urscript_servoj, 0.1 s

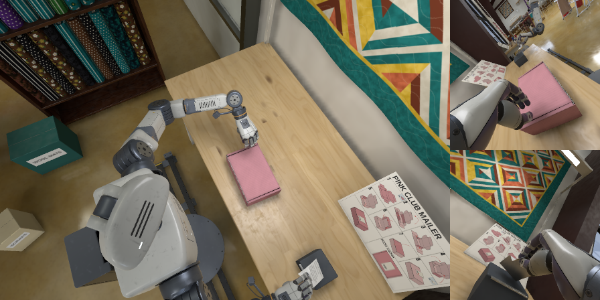R joints 6 74 -70 110 -88 -75 144, 438 -359 940, 90 2 -43, 43 1 90, 0, tips 14 42 123, 20 51 125, 5 51 124, -12 47 121, -27 49 109. L joints 33 49 -33 88 103 -79 -73, 503 239 945, 0 -21 -98, -1 98 -21, 12, tips 15 -33 125, 21 -60 125, 4 -61 125, -12 -61 121, -28 -63 109. Torso joints 780. Base. Camera 210 -180 2021, 16 37 -92, 89 -45 -2
servoj([0.1024, 1.2945, -1.2255, 1.9231, -1.5345, -1.3122, 2.5188]) # right
rq_move(255) # right
set_thumb([0.014, 0.042, 0.123]) # right
set_index([0.020, 0.051, 0.125]) # right
set_middle([0.005, 0.051, 0.124]) # right
set_ring([-0.012, 0.047, 0.121]) # right
set_little([-0.027, 0.049, 0.109]) # right
servoj([0.5733, 0.8557, -0.5774, 1.5404, 1.7899, -1.3709, -1.2663]) # left
rq_move(223) # left
set_thumb([0.015, -0.033, 0.125]) # left
set_index([0.021, -0.060, 0.125]) # left
set_middle([0.004, -0.061, 0.125]) # left
set_ring([-0.012, -0.061, 0.121]) # left
set_little([-0.028, -0.063, 0.109]) # left
set_torso([0.780])
set_base([0.000, 0.000, 0.0000])

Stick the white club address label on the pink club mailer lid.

servoj([0.1020, 1.3306, -1.2052, 2.0579, -1.4891, -1.3196, 2.4129]) # right
set_thumb([0.017, 0.053, 0.119]) # right
set_index([0.020, 0.042, 0.121]) # right
set_middle([0.005, 0.050, 0.124]) # right
set_ring([-0.012, 0.046, 0.121]) # right
set_little([-0.027, 0.050, 0.109]) # right
servoj([0.5745, 0.8549, -0.5784, 1.5400, 1.7889, -1.3715, -1.2650]) # left
rq_move(224) # left
set_index([0.021, -0.060, 0.126]) # left
set_middle([0.004, -0.060, 0.125]) # left
set_little([-0.027, -0.063, 0.109]) # left
